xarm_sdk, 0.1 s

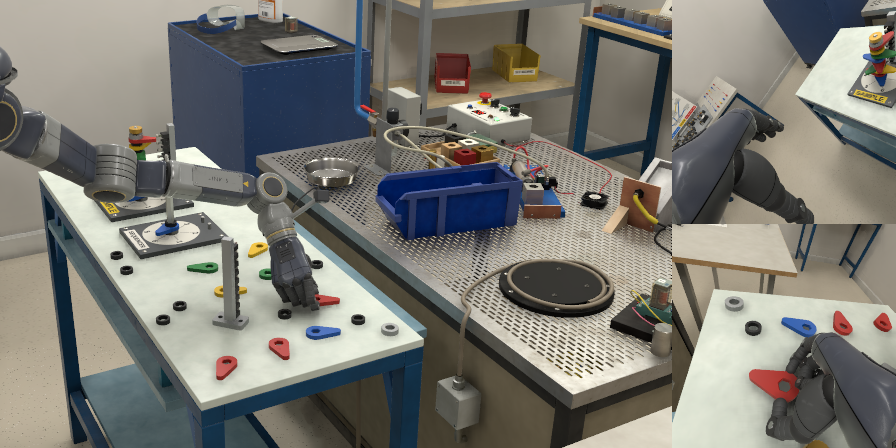R 242 -745 -1, 0 -40 -91, -100 -1 0, 19, tips 16 22 106, 17 69 107, 6 43 72, -10 40 63, -21 40 58. L 491 -51 342, 0 0 -100, -100 0 0, 96, tips 15 12 123, 21 -106 124, 4 -106 125, -13 -107 122, -28 -104 102. Base. Camera -1335 -691 886, 91 -5 -41, -5 -100 2
right.set_servo_cartesian([242.3, -744.6, -0.9, -180.0, -23.8, -89.5])
right.set_gripper_position(168)
right.move_thumb(16.3, 22.4, 106.0)
right.move_index(17.0, 69.4, 106.9)
right.move_middle(6.2, 43.4, 72.0)
right.move_ring(-9.6, 40.4, 63.5)
right.move_little(-21.0, 39.5, 57.9)
left.set_servo_cartesian([491.4, -50.6, 341.5, 179.9, 0.1, -89.9])
left.set_gripper_position(850)
left.move_thumb(15.0, 12.0, 123.1)
left.move_index(21.1, -105.6, 124.2)
left.move_middle(3.9, -106.2, 125.3)
left.move_ring(-12.6, -106.9, 121.5)
left.move_little(-28.2, -104.4, 102.2)
base.move(0.0, 0.0, 0.0)

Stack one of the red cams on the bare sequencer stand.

right.set_servo_cartesian([248.3, -739.7, 18.7, -180.1, -23.7, -87.4])
right.set_gripper_position(152)
right.move_thumb(17.3, 22.4, 106.0)
right.move_index(17.0, 68.4, 106.9)
right.move_middle(6.1, 43.4, 69.0)
right.move_ring(-9.6, 40.4, 60.5)
right.move_little(-20.4, 39.9, 56.1)
left.set_servo_cartesian([491.5, -50.5, 341.6, 179.9, 0.0, -89.9])
base.move(0.1, 0.1, 0.0)
